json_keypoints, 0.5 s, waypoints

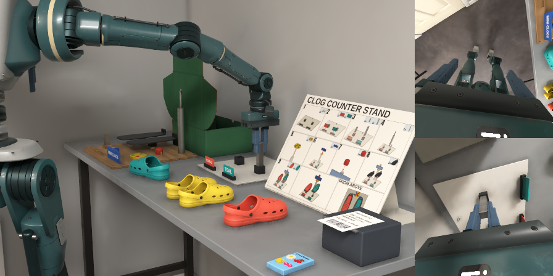R 328 -716 886, 0 0 -100, -57 82 0, 15. L 270 53 1077, 0 0 -100, 0 -100 0, 110. Base. Camera -1426 -807 1294, 97 14 -21, 14 -99 -1
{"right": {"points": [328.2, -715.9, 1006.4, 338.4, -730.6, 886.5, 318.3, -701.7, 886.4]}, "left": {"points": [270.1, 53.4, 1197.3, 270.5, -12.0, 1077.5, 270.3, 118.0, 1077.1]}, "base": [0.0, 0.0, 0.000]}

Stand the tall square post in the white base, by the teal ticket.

{"right": {"points": [329.3, -714.7, 1005.5, 343.1, -736.0, 885.4, 313.8, -694.0, 885.5]}, "left": {"points": [271.4, 50.7, 1197.4, 271.6, -14.4, 1077.4, 271.3, 115.6, 1077.4]}, "base": [0.1, 0.1, 0.000]}
